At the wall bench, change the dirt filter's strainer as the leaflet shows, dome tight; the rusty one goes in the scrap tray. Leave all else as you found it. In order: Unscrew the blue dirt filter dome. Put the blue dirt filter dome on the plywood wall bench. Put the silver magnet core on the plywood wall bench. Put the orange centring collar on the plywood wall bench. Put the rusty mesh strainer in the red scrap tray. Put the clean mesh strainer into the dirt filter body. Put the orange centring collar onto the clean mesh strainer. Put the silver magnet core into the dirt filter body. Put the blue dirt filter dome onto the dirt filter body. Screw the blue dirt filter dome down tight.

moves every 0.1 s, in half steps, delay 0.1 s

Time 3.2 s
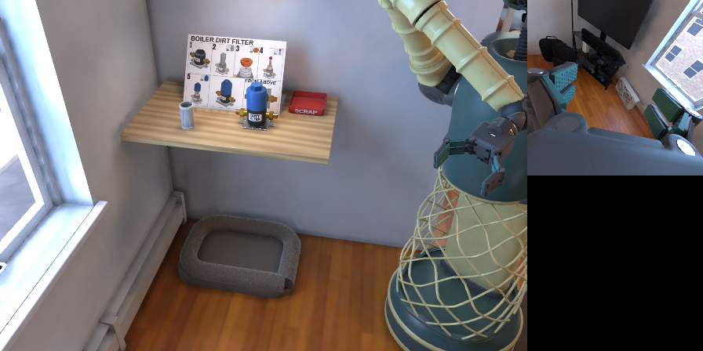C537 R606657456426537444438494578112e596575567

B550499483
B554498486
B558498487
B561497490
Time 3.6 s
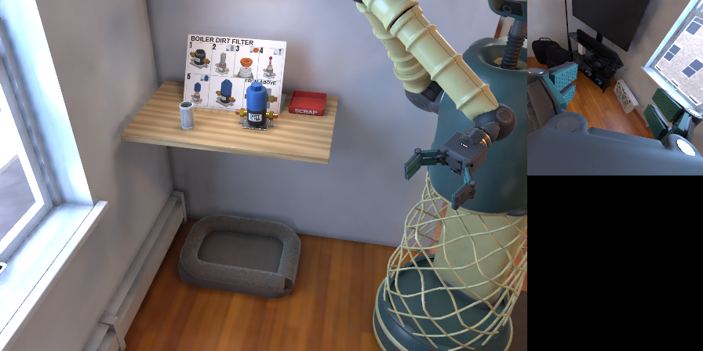C537 R580657446426538445439496579112e576576557

B563497491
B565497495
B567497497
B569497498
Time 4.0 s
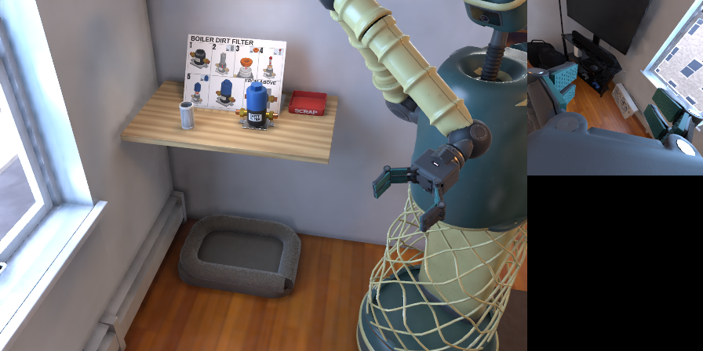C537 R563657429425537446440494580112e553575542

B570497501
B570498502
B571498503
B571498502
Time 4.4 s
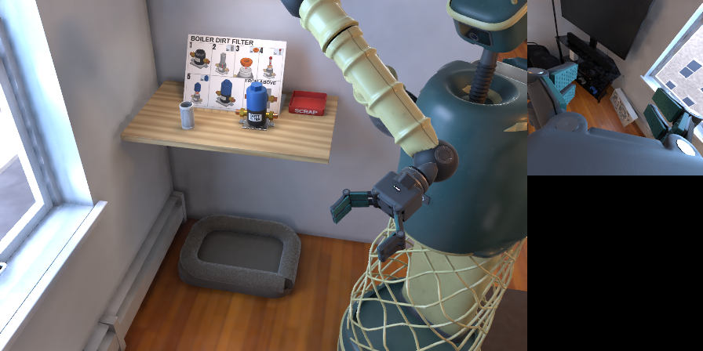C537 R535656416424537446441496580112e524575534

B570498504
B570499505
B569499505
B568499503
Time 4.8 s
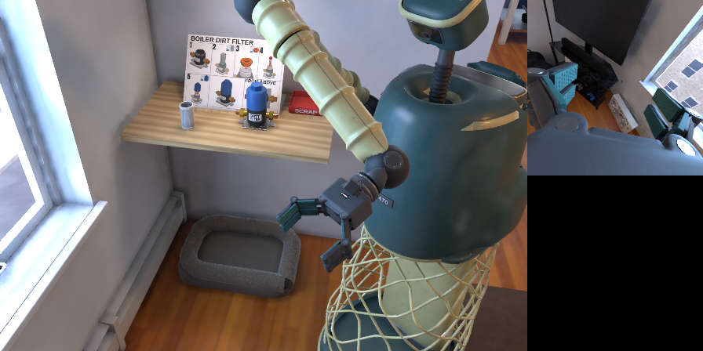C537 R511654401424537446441496580112e501577506

B566499504
B564499504
B561499504
B557500504
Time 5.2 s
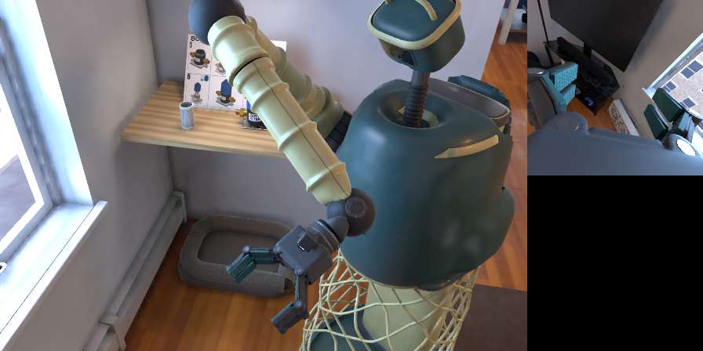C537 R490659373424538447441493580112e478577493

B554500505
B551500503
B548500503
B544500504
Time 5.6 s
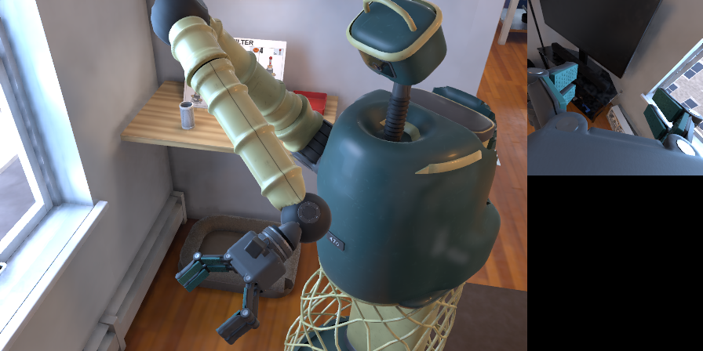C537 R467656368425538446440496580112e456578485

B539500504
B534500504
B529500503
B525500503
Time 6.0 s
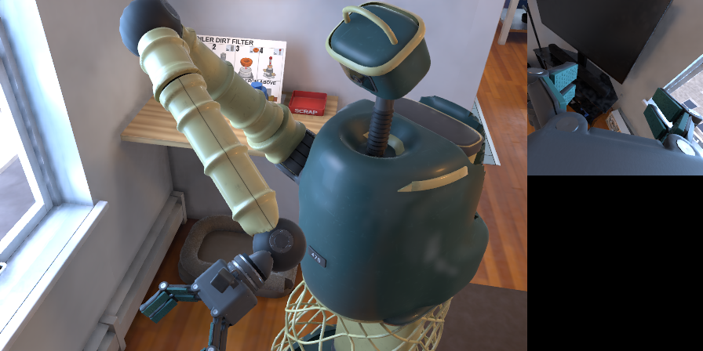C537 R456656357425538446441495580112e443578476

B520500503
B515500503
B510500501
hold
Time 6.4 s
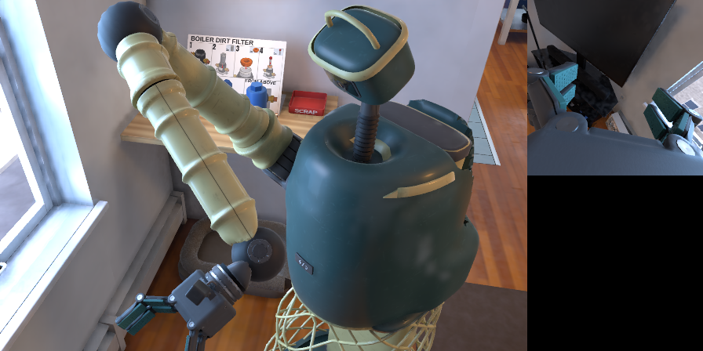C537 R453656352425537446440495580112e438578471

B501500496
B500500490
B499500482
B499500475
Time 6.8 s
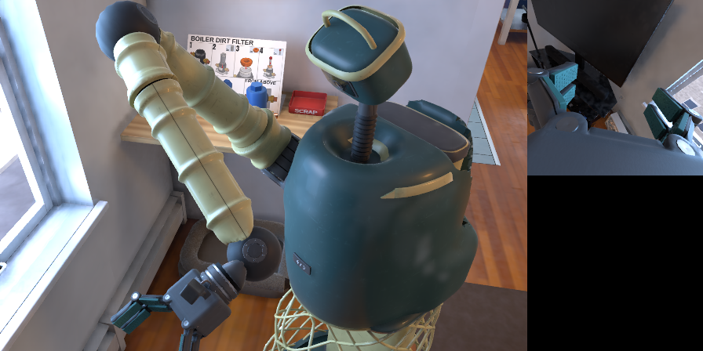C537 R450656356423537448443495582112e438578474

B500500468
R499498502 B500500462
B500500456
B500500450
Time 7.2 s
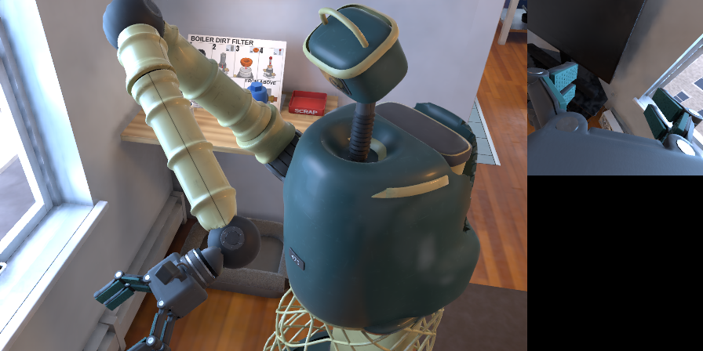C537 R438656368418537456451495587112e439578488

B500500444
B499500438
R502500501 B499500434
R501500502 B500500430
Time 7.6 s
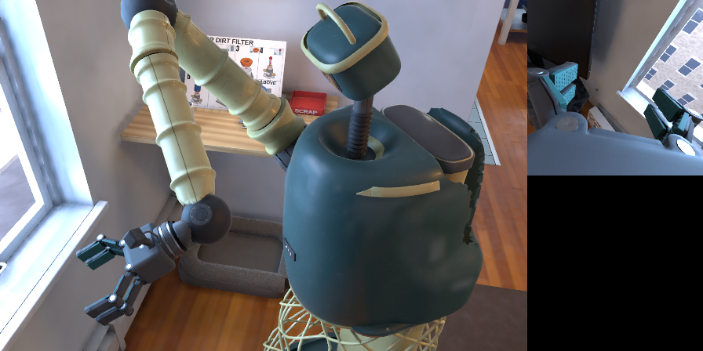C537 R422656393412537472468495595112e444578511

B500500426
B500500423
R502498500 B500500420
B499500418
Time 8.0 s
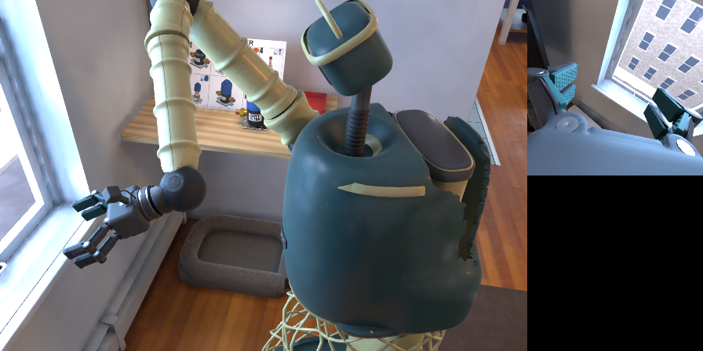C537 R407656428408537493490495599112e456578538

B499500417
B500500415
B500500416
B500500417
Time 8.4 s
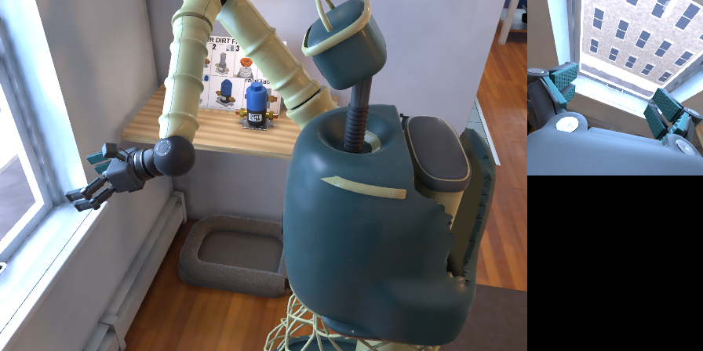C537 R402656474409537519519495598112e477578563

B500500418
B499500420
B499500422
B500500426
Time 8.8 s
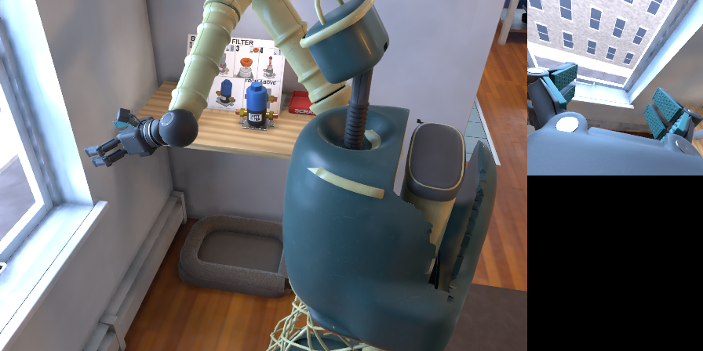C537 R408656513417537541542495591112e502578581

B500500429
B500500434
B500500438
B499500444
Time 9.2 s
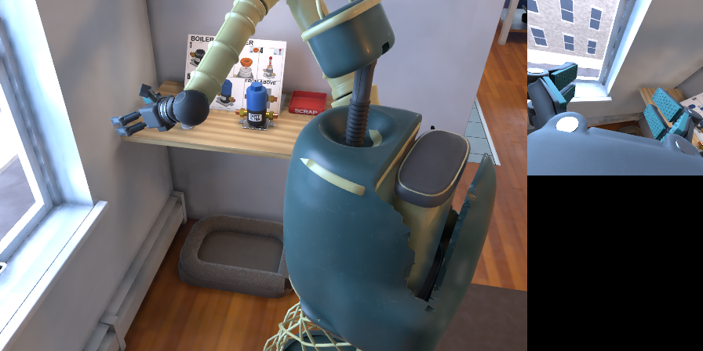C537 R417656540425537554557495582112e525578592

R499500498 B499500450
R499500496 B500500455
B500500461
B500500469
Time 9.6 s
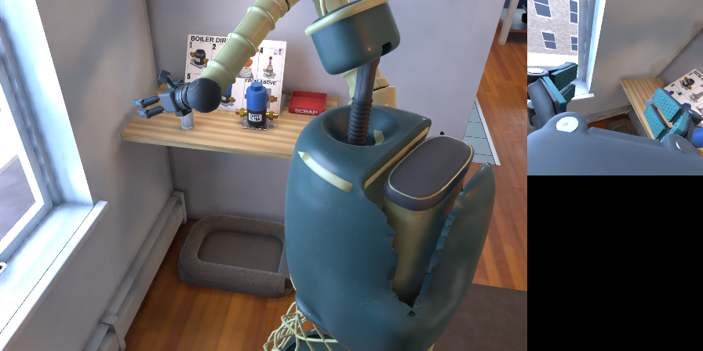C537 R429656561434537565569495573112e542578595

B500500476
B500500483
R497500497 B500500490
hold
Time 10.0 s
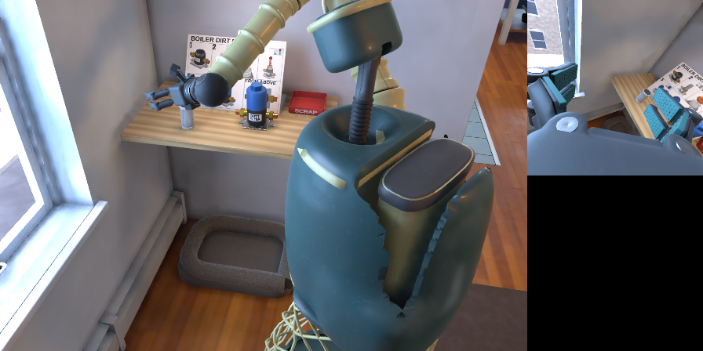C537 R433656567437537568572495569112e549578596

hold
hold
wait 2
R500502503
R502506514496506499500
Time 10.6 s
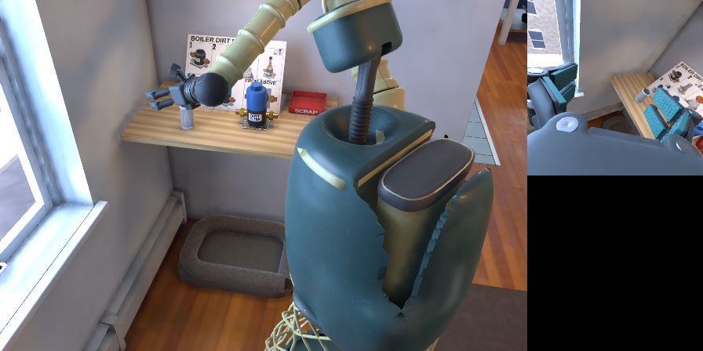C537 R433656566437537568572495569112e549578596

R506512531491512498500e506498502
R511520550487518497500e513494500
R519524566484524497500e516496503
R525530581480532497500e519498505
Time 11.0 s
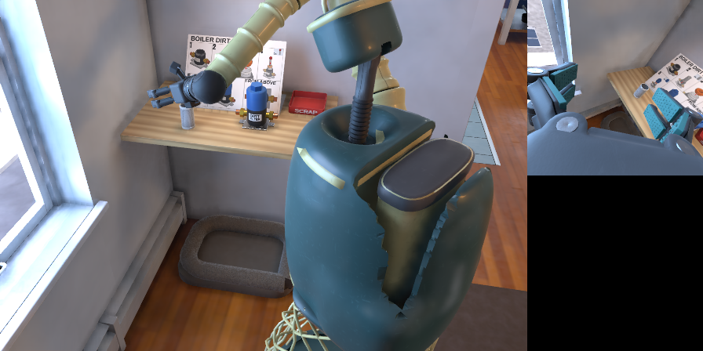C537 R435660575445543571579499562112e551578597

R533536593475538496500e521498506
R541538602471546497500e525496507
R552540608469552501500e527496508
R561540610468556502500e531496509
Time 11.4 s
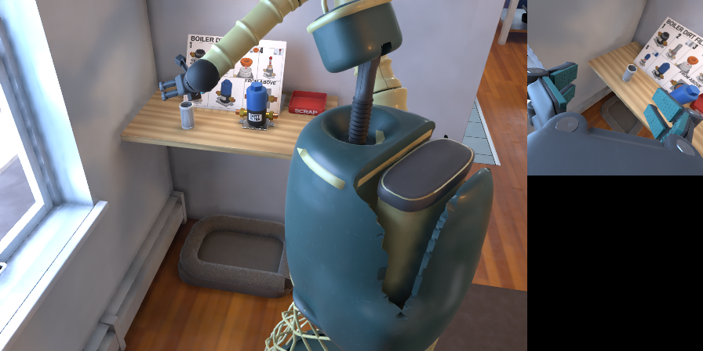C537 R444669599472561574595508530112e557577599

R568540613465562505500e534496509
R575538611464566510500e535496510
R577534605464568512500e538496510
R579530599466570514500e537498509
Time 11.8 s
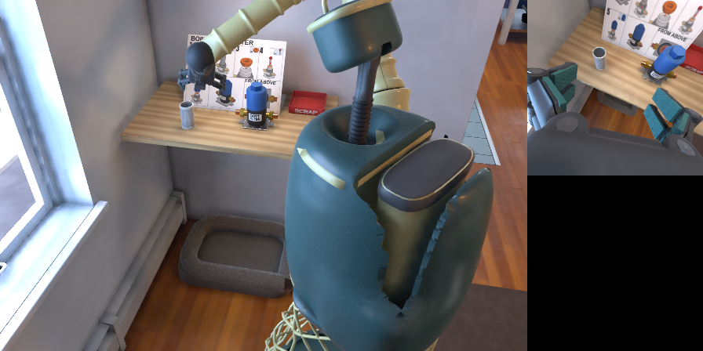C537 R458677620497577564598516485112e565576602

R579524594468572515500e537500509
R574518587469572519500e538498510
R572516583471572520500e539498508
R566510578474570520500e538500507
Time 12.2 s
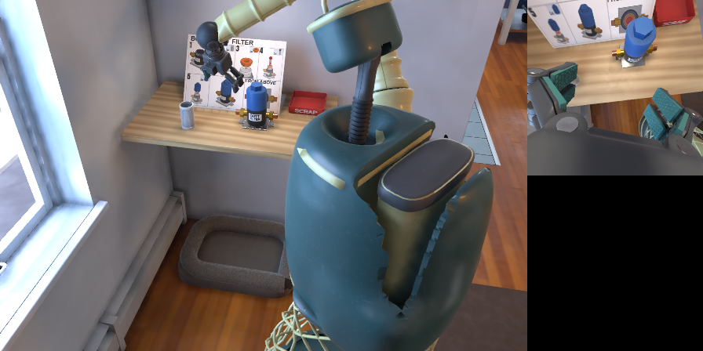C537 R474682641515591539573517434112e573576604

R559504573477566522500e536502506
R553500568480562522500e536500506
R550496563482558519500e531500507
R541494558485552519500e526500506
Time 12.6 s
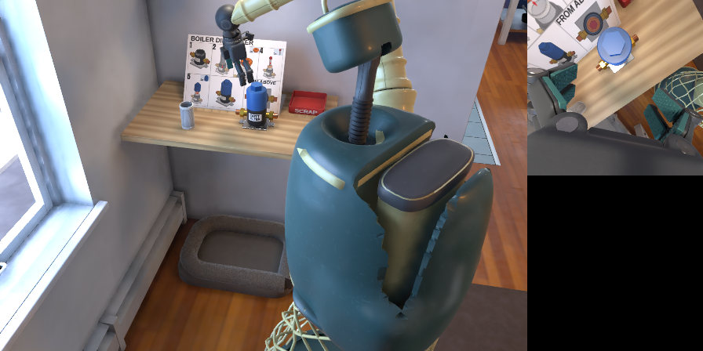C537 R488683658511599512524509403112e581577606

R536494552487544516500e525502504
R531494545492538514500e520502503
R524494537493530512500e517500501
R517494527495522509500e513500500
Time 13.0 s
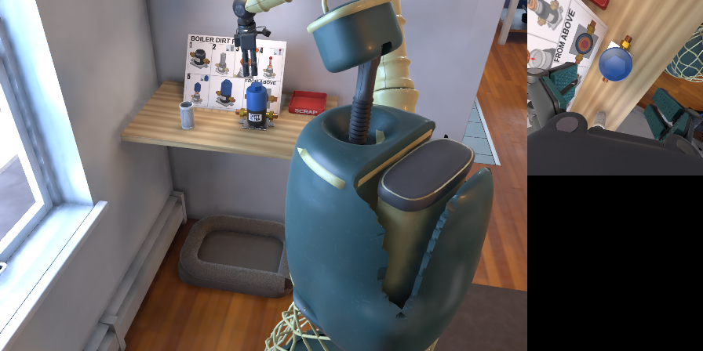C537 R495682668502600502494502400112e586577607

R510494516496514505500e507500501
R503496505499506502500
hold
R500500500
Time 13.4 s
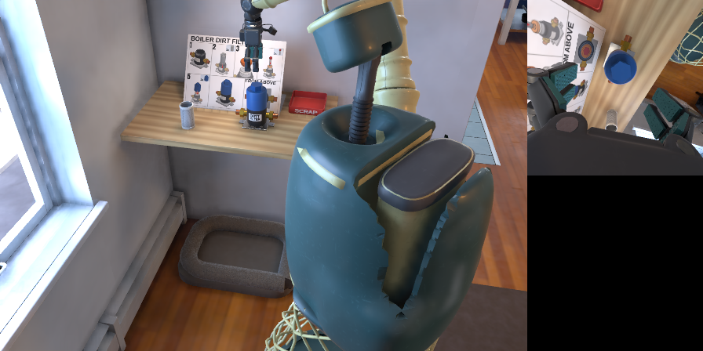C537 R496682671500600500487500401112e587577607

hold
R498500499
R500506497500504500500
R502516494500512500500
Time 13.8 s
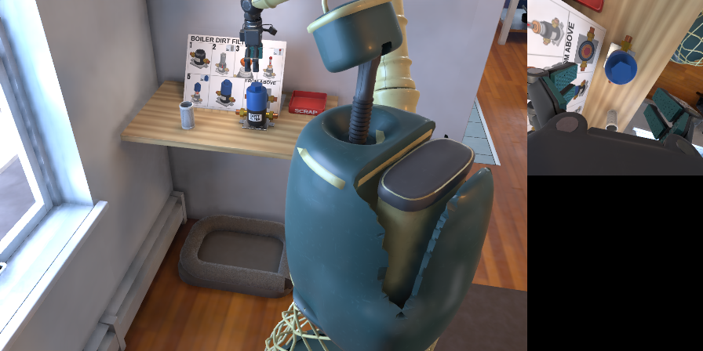C537 R496682671500600500486500401112e586577607

R503530493500522500500
R505542491500530500500
R505552491500534500500
R506562489500536500500
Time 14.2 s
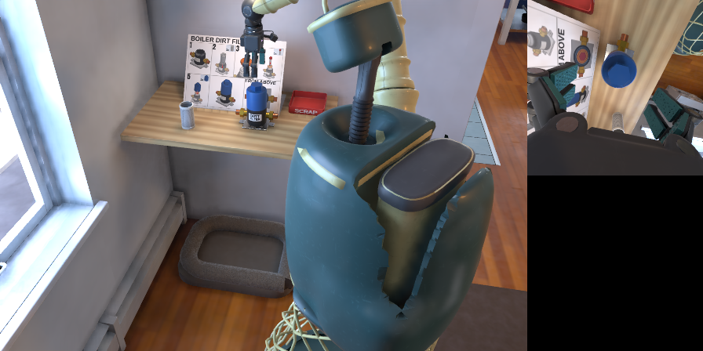C537 R497689669500600500469500405112e582577606

R506572489500530500500e463504498
R505580494500520500500e452506500
R503574497502510501500e453510504
R501558498e468512508
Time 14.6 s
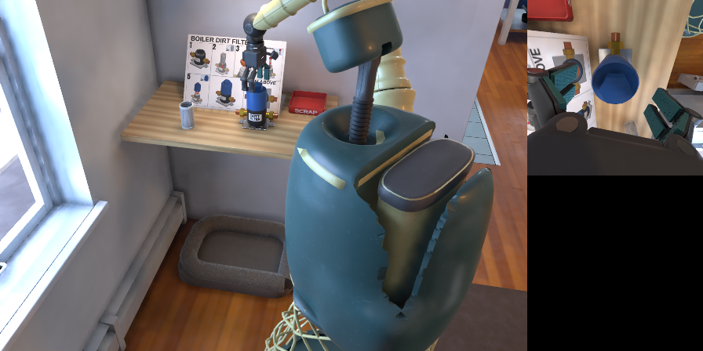C537 R498705668500600499451500413112e573578606

R501536498
R498516499500500500500
R498504499
R498500499
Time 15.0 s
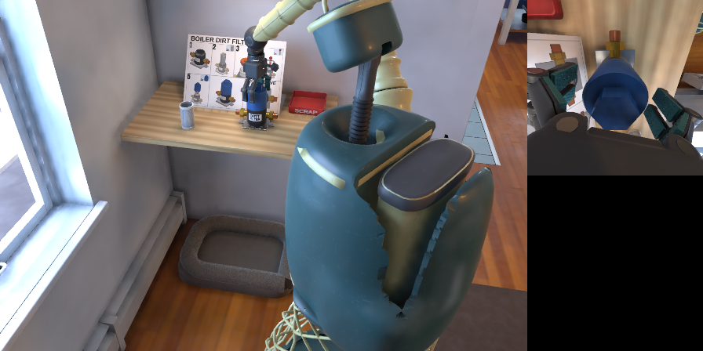C537 R499713668500600500451500413112e571580607

R498500499500500500460
R500498500500500500460
R500498500500500500460
R500500497500500500460
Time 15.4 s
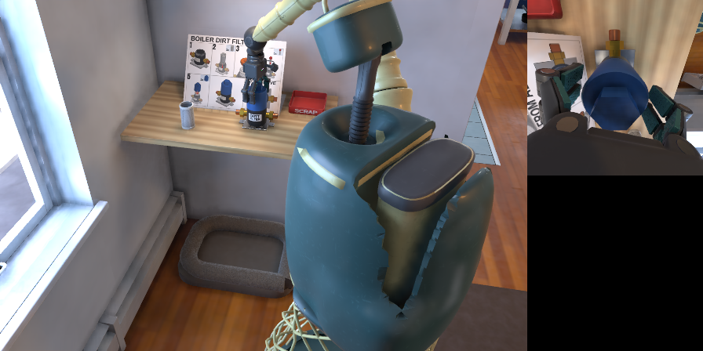C537 R498713668500600500451500413081e571580608

R500500497500500500490
R500500497500500500490
R500500497500500500490
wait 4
R500500497500456500500
R500500497500412500500
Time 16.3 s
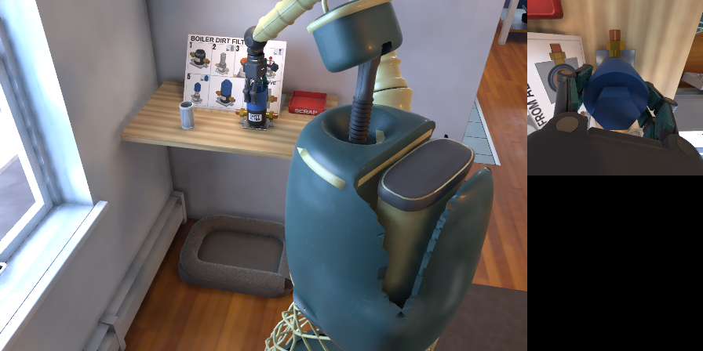C537 R499712668500600500454500411078e573581609

R500500497500394500500
R500498500500392500500
R500498500500394500500
R502498501499394502500
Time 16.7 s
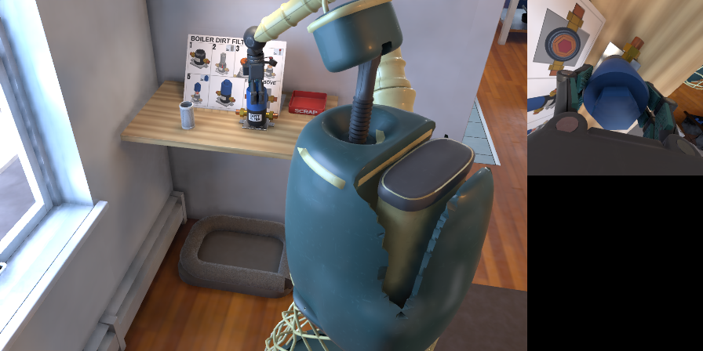C537 R498712668501600500530500405078e586589618

R502498501499396502500
R500498503499394502500
R500498503500394500500e539544531
R500498503500396500500
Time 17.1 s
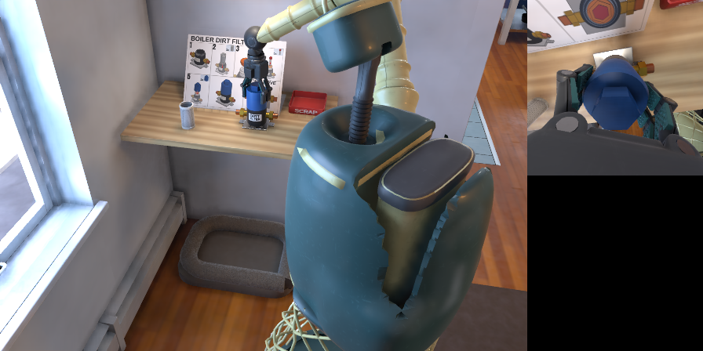C537 R499712667500600500589500455078e596598626

R499498504500396500500
R499498504500394500500
R497498503500394500500
R496498502500396500500
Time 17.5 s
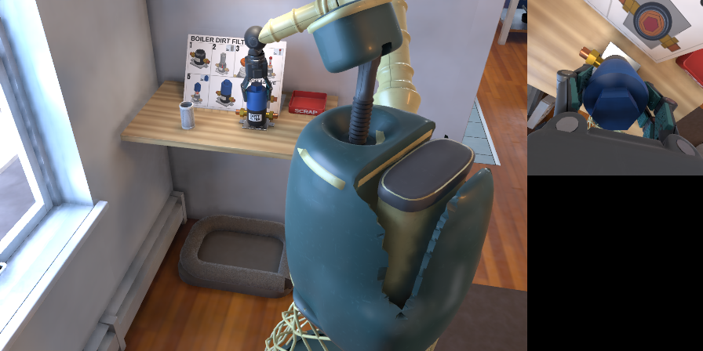C537 R499712668500600500591500541078e603608632

R496498502500396500500
R496496502500396500500
R496496502500394500500
R496496502500394500500
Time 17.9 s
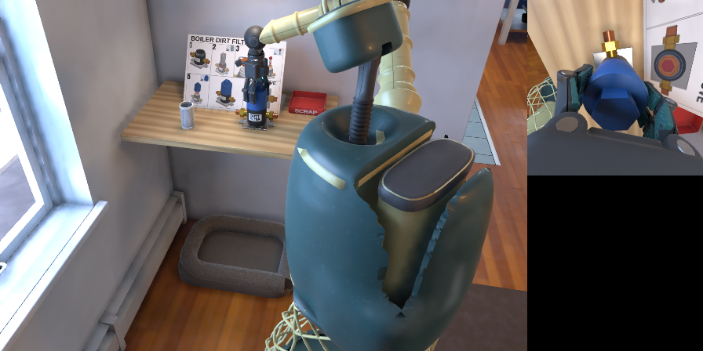C537 R499712668501600500535500594078e607615636

R496496502499396502500
R496496502499396502500
R496496502499394502500
R496496502499394502500
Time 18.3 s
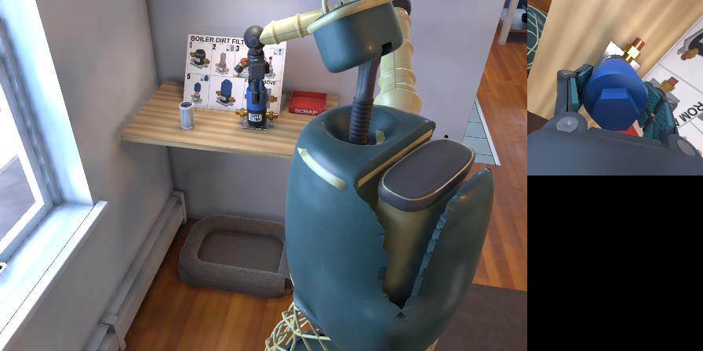C537 R499712668501600500467500595078e610622639

R496496502499394502500
R496496502499396502500
R496496502500396500500
R496496502500394500500
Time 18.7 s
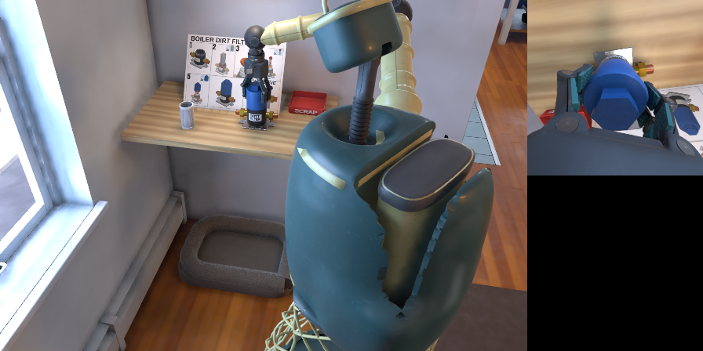C537 R499712668500600500410500543078e612627641

R496496502500394500500
R496496502500394500500
R496496502500394500500
R494496501500394500500
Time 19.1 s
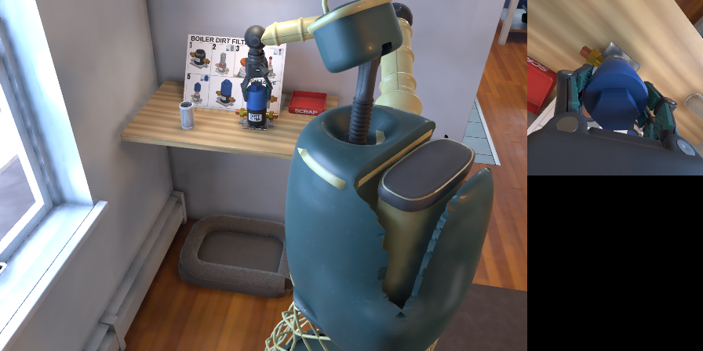C537 R499712668500600500410500456078e614632642

R496496502500396500500
R496496502502402501500
R497496500502438501500
hold
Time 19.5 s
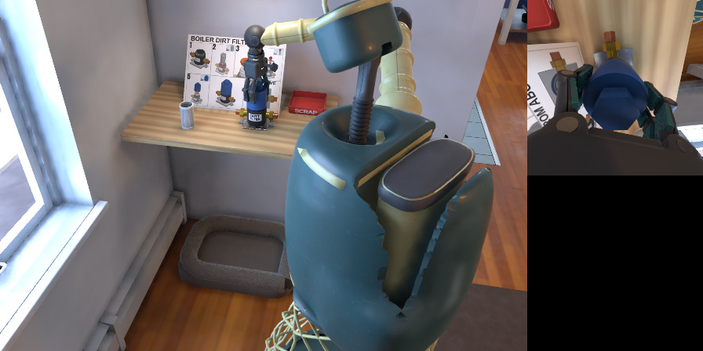C537 R499712668500600500455500410078e614635643

hold
hold
R497496500502500501517
hold
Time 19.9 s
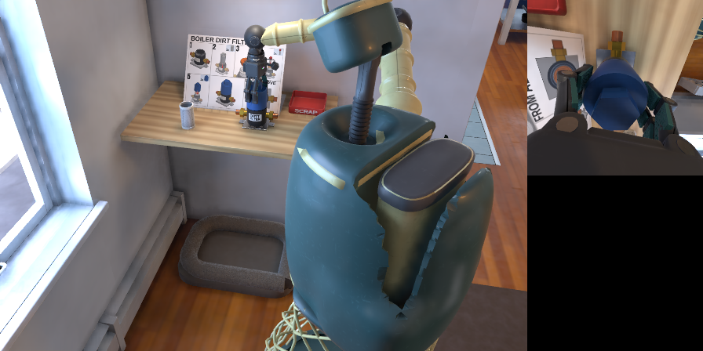C537 R499712668500600500457500410079e614635643

R497496500
hold
R500500500500524500500
R501500498500566500500
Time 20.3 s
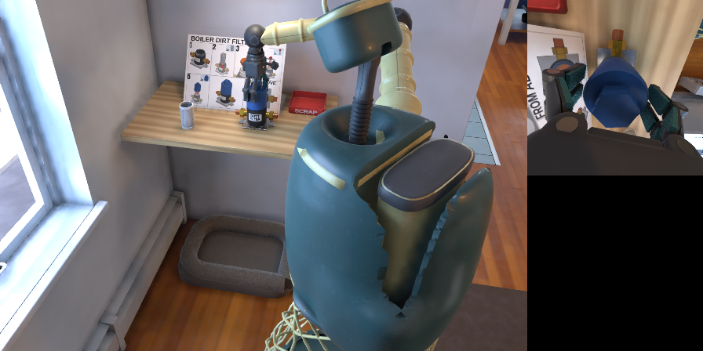C537 R498711668499600500450500413095e614635643

R501500498500596500500
R500498497500604500500
R500498497500604500500
R498500499500604500500
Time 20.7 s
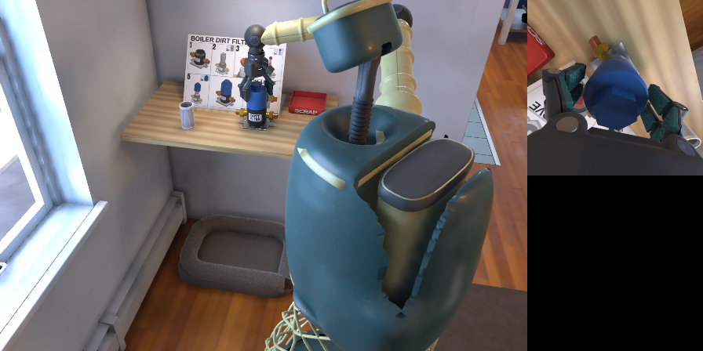C537 R499712668500600500402500480095e614631642

R500500500500604500500
R501498498500604500500
R498498496500604500500
R498498499500604500500
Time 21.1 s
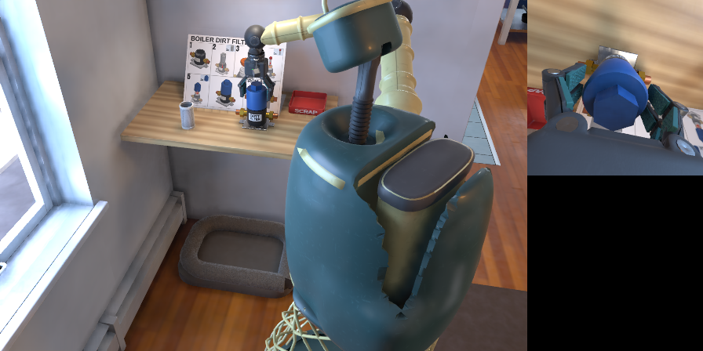C537 R499712668500600500417500556095e612626640

R498498499500604500500
R498498499500604500500
R500500500500604500500
R500500500500606500500
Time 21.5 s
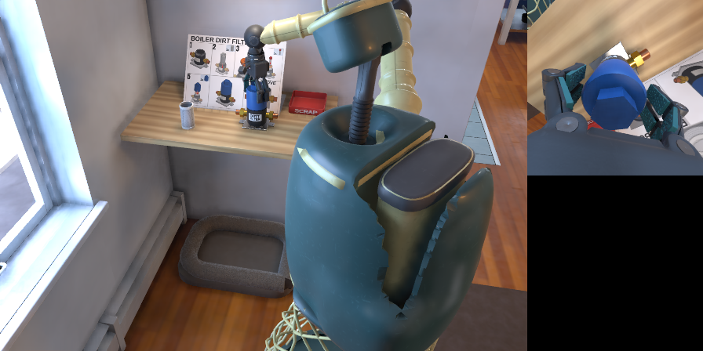C537 R499712668500600500482500598095e610621638

R498498499500604500500
R500498497500604500500
R498498499500604500500
R498500499500604500500
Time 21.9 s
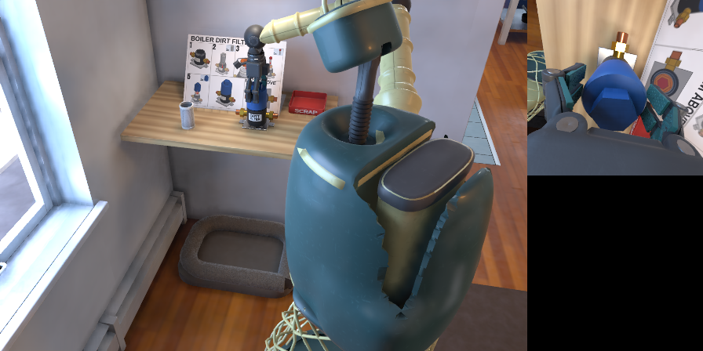C537 R499712668500600500549500587095e607615636

R498500499500604500500
R500498497501604498500e476458478
R501498498501604498500
R498498499500604500500
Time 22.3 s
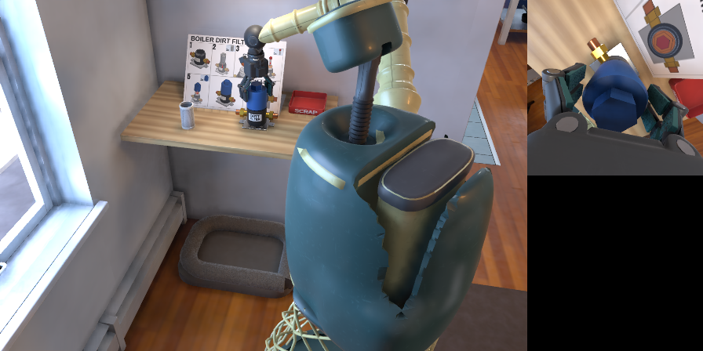C537 R499712668500600500596500527095e602606631

R500500500500606500500
R500500500500604500500
R498498499501604498500
R498498499501604498500e456450465
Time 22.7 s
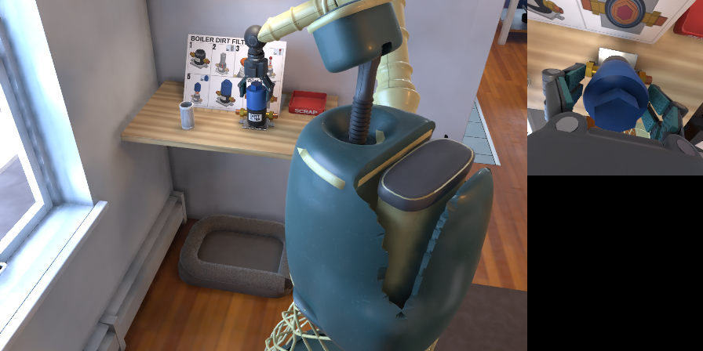C537 R498712668500600500581500441095e596598626

R498498499500604500500
R501498498500604500500
R501500498501604498500
R498500499501604498500
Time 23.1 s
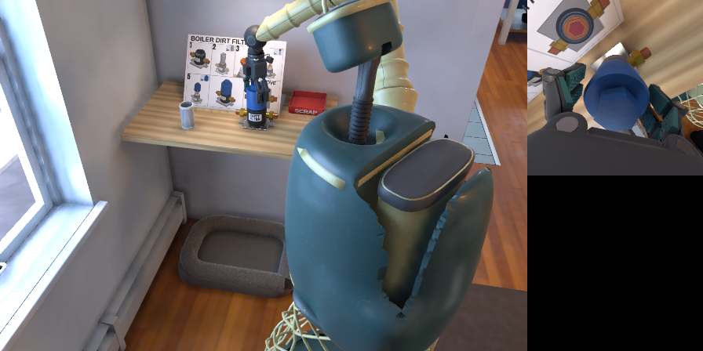C537 R499712668500600500515500401095e585588618

R497498497500598500500
R498498499500590500500
R500500500500578500500e440468457
R500500500500548500500
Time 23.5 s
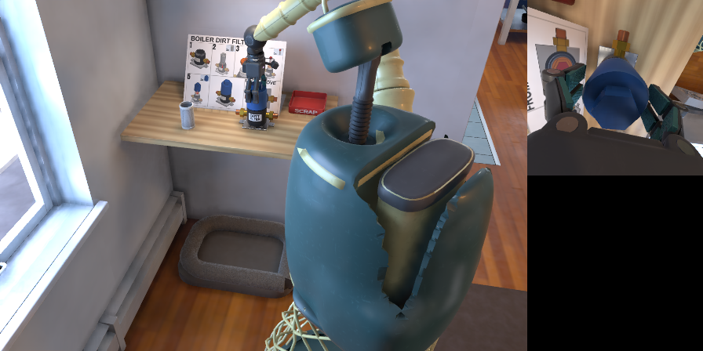C537 R499712668500600499457499410095e573581609

R498498499501516498500
hold
R502500501500498500460
R498500499500498500460
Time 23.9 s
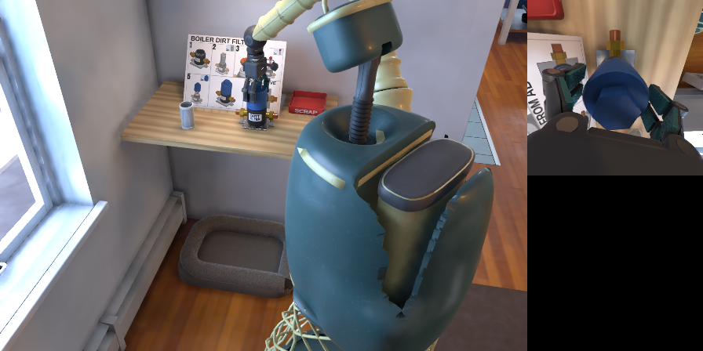C537 R499712668500600500451500413093e571580608

R497500498500500500460
R500500500500500500460
R500500500500500500490
R500500500500500500490
R500500500500500500490
hold
R501500498
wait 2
